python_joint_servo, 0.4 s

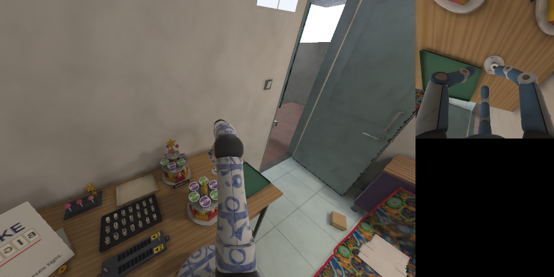R joints 28 45 -3 67 2 69 -22, 559 -287 162, -1 0 -100, 99 -15 -1, 42, tips 0 -29 147, 25 15 147, -25 15 146. Torso joints 524. Base. Camera 16 107 769, 73 -42 -55, -50 -87 0
arm.servo_j([0.494, 0.783, -0.048, 1.164, 0.033, 1.201, -0.386])
arm.gripper.move(0.042)
arm.move_thumb(0.000, -0.029, 0.147)
arm.move_index(0.025, 0.015, 0.147)
arm.move_middle(-0.025, 0.015, 0.146)
torso.move(0.524)
base.move(0.000, 0.000, 0.000)

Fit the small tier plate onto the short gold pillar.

arm.servo_j([0.498, 1.008, -0.044, 0.961, 0.037, 1.178, -0.381])
